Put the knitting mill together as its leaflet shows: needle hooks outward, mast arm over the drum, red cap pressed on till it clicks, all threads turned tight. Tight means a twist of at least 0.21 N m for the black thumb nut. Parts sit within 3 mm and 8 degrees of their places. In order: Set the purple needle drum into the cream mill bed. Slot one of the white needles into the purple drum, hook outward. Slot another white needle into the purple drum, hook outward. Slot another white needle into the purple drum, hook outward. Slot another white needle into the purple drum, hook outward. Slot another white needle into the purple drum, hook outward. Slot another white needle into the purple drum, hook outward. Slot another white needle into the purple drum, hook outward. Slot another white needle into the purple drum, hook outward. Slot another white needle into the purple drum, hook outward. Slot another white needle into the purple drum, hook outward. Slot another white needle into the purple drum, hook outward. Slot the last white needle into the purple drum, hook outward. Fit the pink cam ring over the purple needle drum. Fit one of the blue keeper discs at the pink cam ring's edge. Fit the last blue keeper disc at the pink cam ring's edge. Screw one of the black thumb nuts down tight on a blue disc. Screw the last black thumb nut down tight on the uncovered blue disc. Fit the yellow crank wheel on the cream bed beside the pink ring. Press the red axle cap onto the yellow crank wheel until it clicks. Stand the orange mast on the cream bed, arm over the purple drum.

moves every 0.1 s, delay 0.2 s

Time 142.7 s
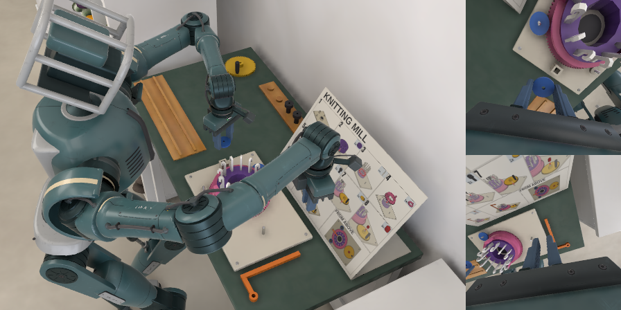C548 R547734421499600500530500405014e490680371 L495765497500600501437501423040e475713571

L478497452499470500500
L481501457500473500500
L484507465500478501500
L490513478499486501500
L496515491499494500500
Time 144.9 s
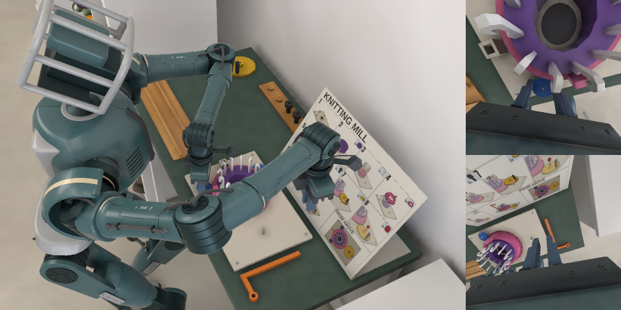C548 R547734421499600500530500405014e490680371 L482779468500600500491500400040e494722542

L500511500
L500509500
L500503500
hold
hold
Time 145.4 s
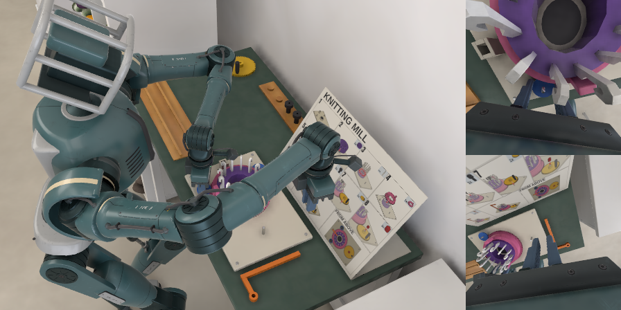C548 R547734421499600500530500405014e490680371 L482782468500600500492500400040e493724542

L500500500500500500510
hold
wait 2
L500495500
L500484500
L500470500e502480499
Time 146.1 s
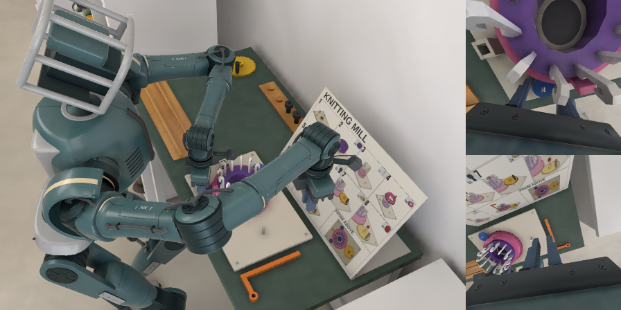C548 R547734421499600500530500405014e490680371 L482782468500600500492500400050e494723542

L500457500e503471501
Re499498501 L502450502500499500500e501470501
L505451506500496500500
L514460514500490500492
L525479526500482501500
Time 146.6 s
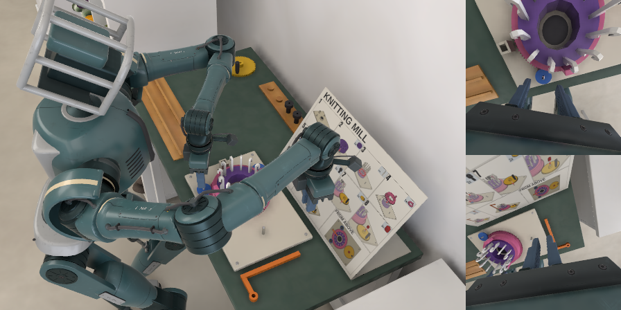C548 R547734421499600500530500405014e490680371 L482765469500600500492500400050e494713543

L535491535500475501500
L539497539500472500500
L539500539500471500500
L539502539500471500500
L540503540501472500500
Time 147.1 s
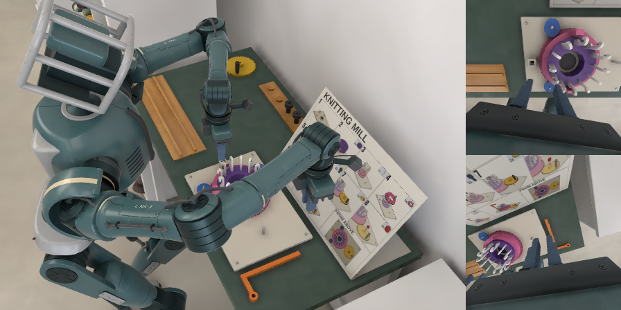C548 R547734421499600500530500405014e490679371 L496754482500600499526500403042e487708556

L540505540501472499500
L539507539500472499500
L539507538500472500500
L539507539500472500500
L540507539500471499500
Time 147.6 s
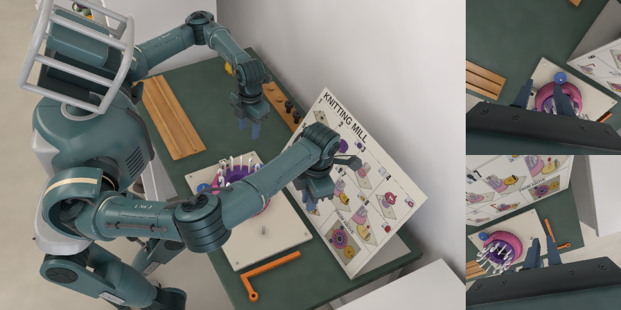C548 R547734421499600500530500405014e490679371 L519756505500600500574500433042e478710568

L539507539500471499500
L539507538500472500500
L540508538501472500500
L540508538501472499500e509499491
L537510536500474499500e510500489
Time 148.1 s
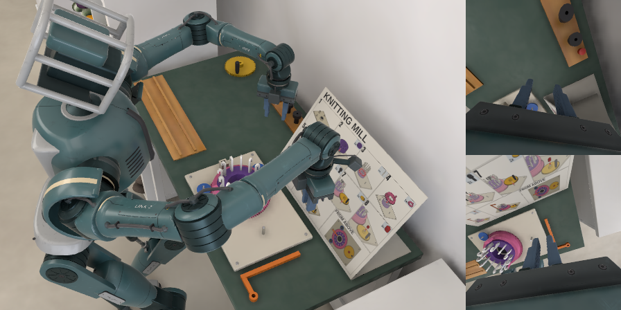C548 R547734421499600500530500405014e490679371 L537760524499600499597500474042e478712569

L532515531500477499500e511504487
L524520521500484499500e510508488
L513520510501492499500e507508492
L505515502e502504497
L501507500e500501500
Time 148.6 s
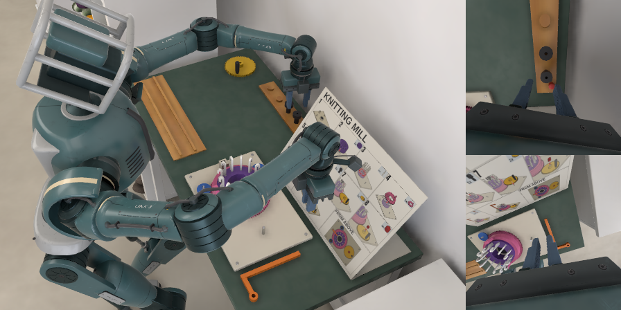C548 R547734421499600500530500405014e490679371 L555767541500600500598501517042e483713563

L500502499500500500500
hold
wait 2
L500506499500501500500
L499513499499502500500
L498516500499503500500
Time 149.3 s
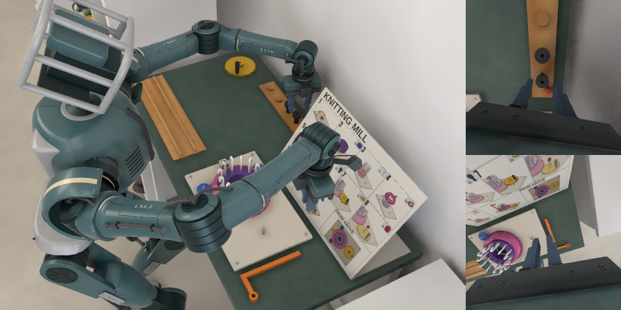C548 R547734421499600500530500405014e490679371 L556771542500600500598500519042e484715562

L499514500500502499500
L499508500
hold
hold
L500500500500500500460
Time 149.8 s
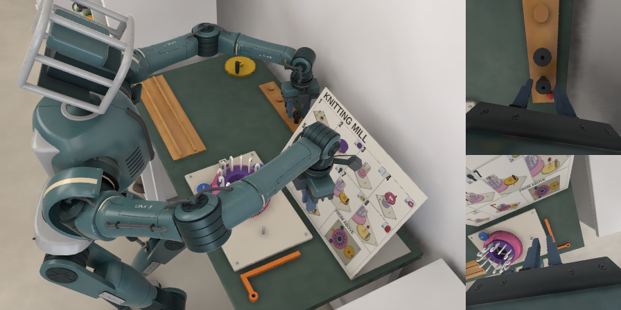C548 R547734421499600500530500405014e490679371 L555777541501600500599500516042e483717562

L500500500500500500460
L500500500500500500460
hold
hold
hold
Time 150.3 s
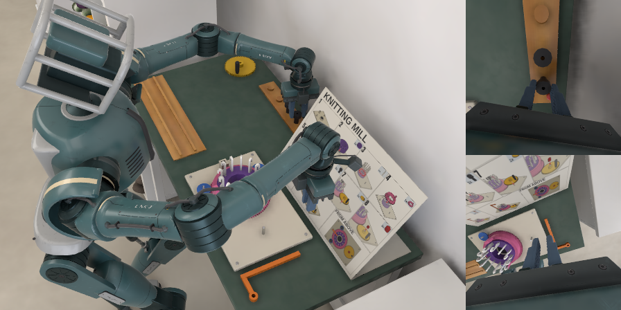C548 R547734421499600500530500405014e490679371 L555777541501600500599499516028e483717562

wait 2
L500489500
L499478499
L496465493500501500500
L492458486
L486457477500502501500
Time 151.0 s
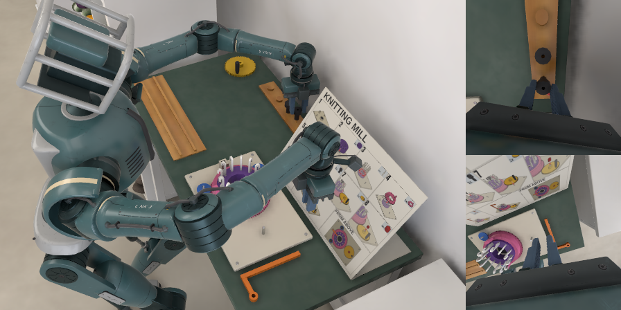C548 R547734421499600500530500405014e490679371 L555771541501600500599499516028e483716563

L481461469500503501500
L478466464500504500500
L477471462500504500500
L475480459500503501500
L474488456500504501500
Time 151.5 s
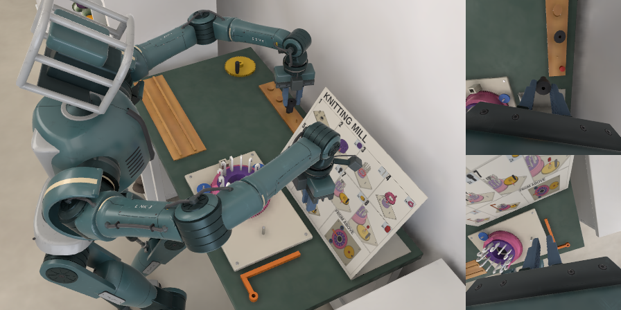C548 R547734421499600500530500405014e490679371 L545749524501600500599499511028e482706564

L473499454500504501500
L473508455500504501500
L473514455499504501500
L474516457499504500500
L476519461499503500500
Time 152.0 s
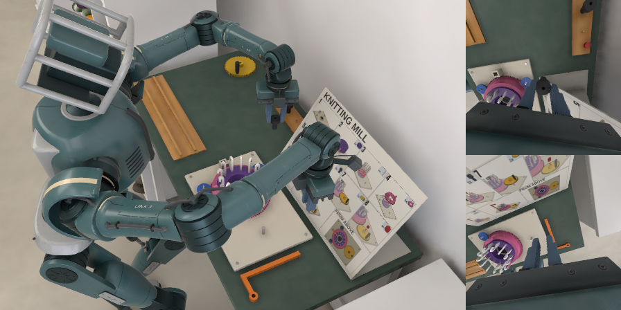C548 R547734421499600500530500405014e490679371 L531749501500600500600500504028e485706559

L481522468500503500500
L489522480
L495519492
L499511499
hold
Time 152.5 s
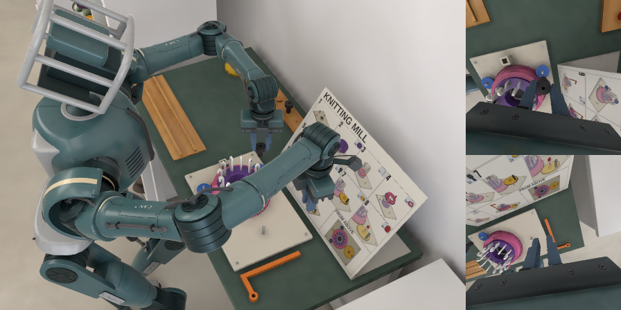C548 R547734421499600500530500405014e490679371 L523759487500600500600500500028e489710554

L500500500
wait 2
L500507500
L500515500
L500519500
L500518500
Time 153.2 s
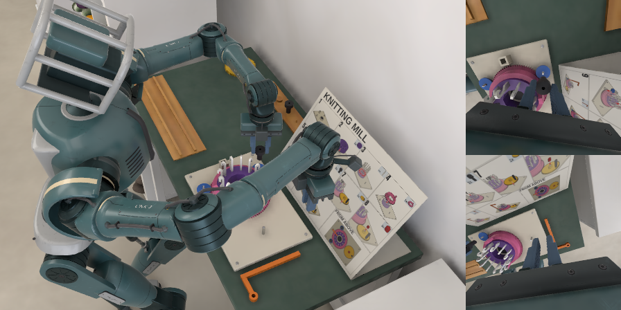C548 R547734421499600500530500405014e490679371 L522763487500600500600500500028e489713554

L500514500
L500510500
L500508501
L500508501
L500505500
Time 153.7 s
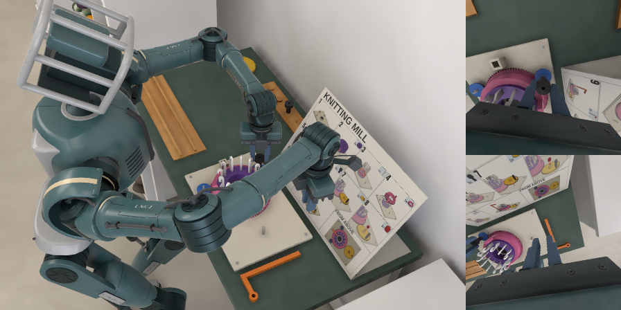C548 R547734421499600500530500405014e490679371 L522770487500600500600500500028e489716554

hold
hold
L500502500500522500500e500497500
L500502500500545500500
L501502500500555500500
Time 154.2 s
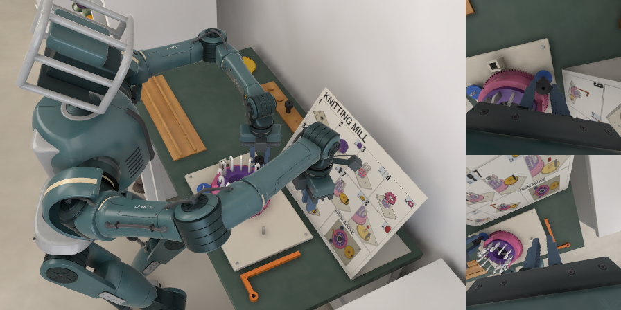C548 R547734421499600500530500405014e490679371 L522771487500600500600500497028e488717554

L501502500501556500500
L501502500501556500500
L501502500500556500500
L501501500500556500500
L501501500500557500500
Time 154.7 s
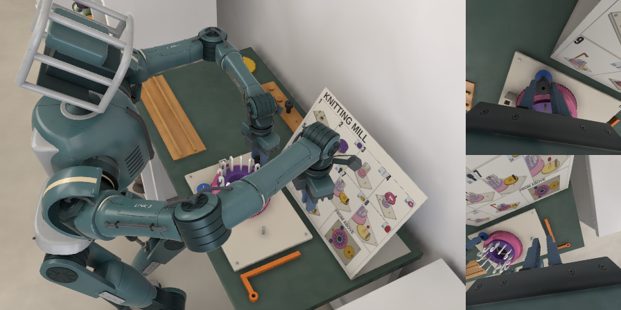C548 R547734421499600500530500405014e490679371 L522771487500600500553500415028e488716554

L501501500500557500500
L501501500501556500500e501496499
L501501500501556499500
L501501500500556499500
L501501500500556500500
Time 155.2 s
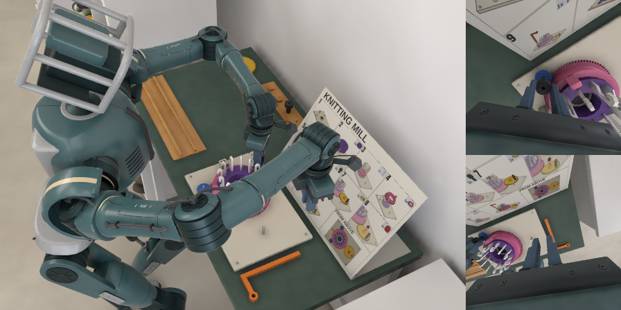C548 R547734421499600500530500405014e490679371 L522772488500600500448500415028e488715554

L501501499501556500500
L501501499501556500500
L501501499500556500500
L501501500500556499500e499496502
L501501500500556499500
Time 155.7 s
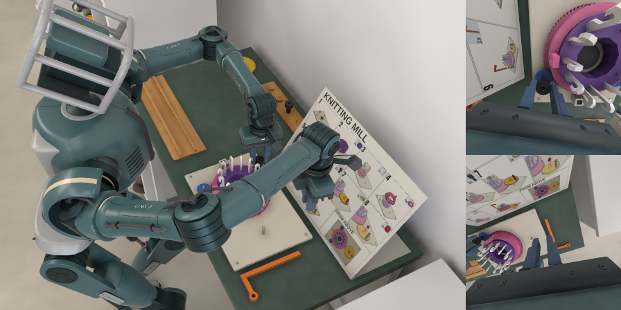C548 R547734421499600500530500405014e490679371 L522772488500600500401500488027e489715554

L501501499500556500500
L501501499500556500500
L500501499500556500500
L500501500500555500500
L500501500500555500500
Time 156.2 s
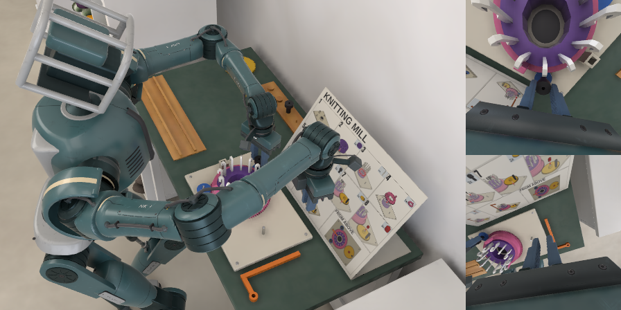C548 R547734421499600500530500405014e490679371 L522772488500600500438500578027e489714554

L500501500500556500500
L501501500500556500500
L501501500500556500500e500498500
L500501500500556500500
L500501500500552500500
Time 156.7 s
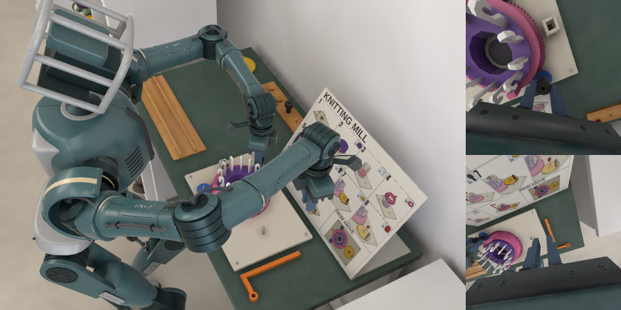C548 R547734421499600500530500405014e490679371 L522772487500600500532500595027e489714554

L500501500500533500500
L500501500500513500500
hold
hold
L500501500500500500510
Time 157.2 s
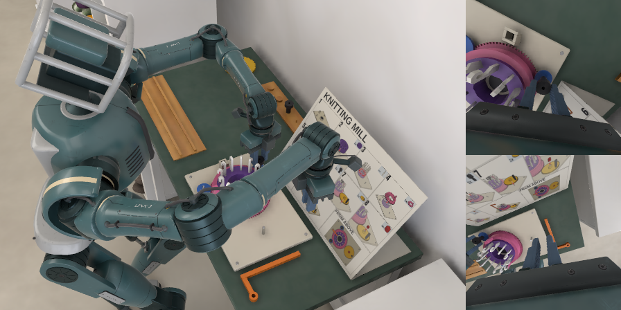C548 R547734421499600500530500405014e490679371 L522772487500600500580500559027e489713554

hold
hold
hold
L500499500500496500500
L500499500500477500500
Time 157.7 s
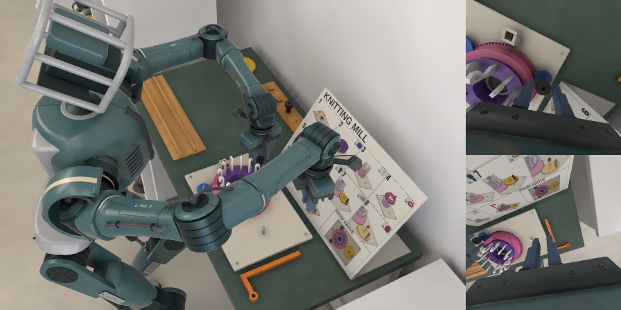C548 R547734421499600500530500405014e490679371 L522772487500600500581500559037e489714554

L500500500500456500500
L500500500500445500500
L500500500500443500500e501497499
L500500500500443500500
L500500500500443500500
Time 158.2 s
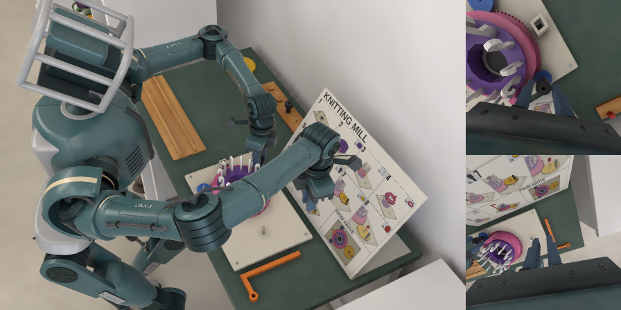C548 R547734421499600500530500405014e490679371 L522772487500600500520500598037e489714554

L500499500500443500500
L500500500500443500500
L500500500500444500500
L500501500500444500500
L500500500499443500500
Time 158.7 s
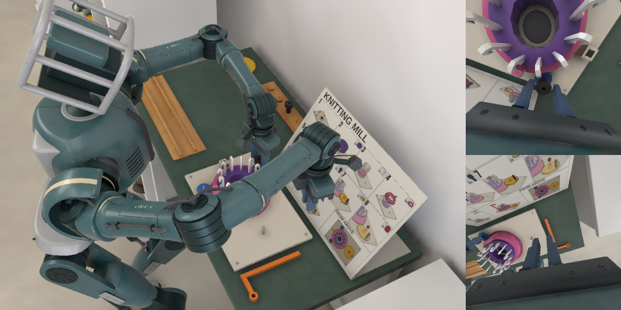C548 R547734421499600500530500405014e490679372 L522772487500600500427500568037e489714554

L500500500499443500500
L500500500500443500500
L500500500500443500500
L500500500500443500500
L500500500500443500500e500498500
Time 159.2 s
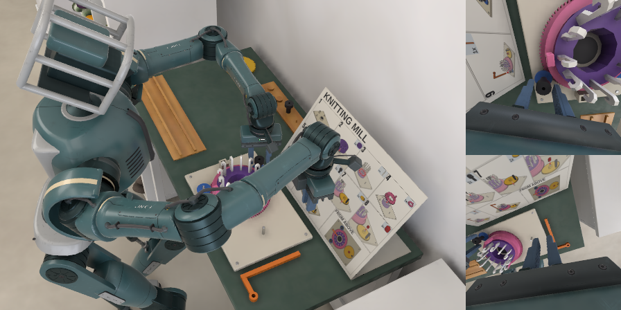C548 R547734421499600500530500405014e490679372 L522772487500600500402500482037e489715554

L500500500500444500500
L500500500500444500500
L500501500500443500500
L501500500500443500500
L500500500500443500500
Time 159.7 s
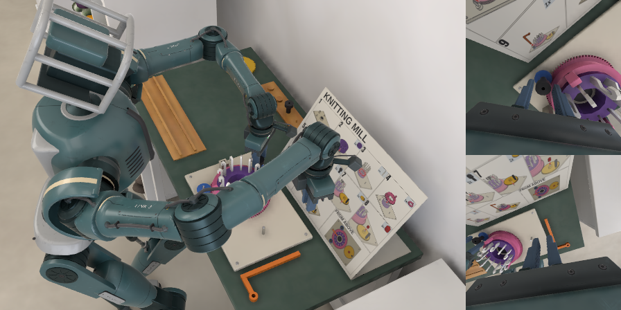C548 R547734421499600500530500405014e490679371 L522772487500600500464500407037e489715554

L500500500500443500500
L500500500500443500500
L500500500500443500500e500499500
L500500500500444500500
L500500500500444500500
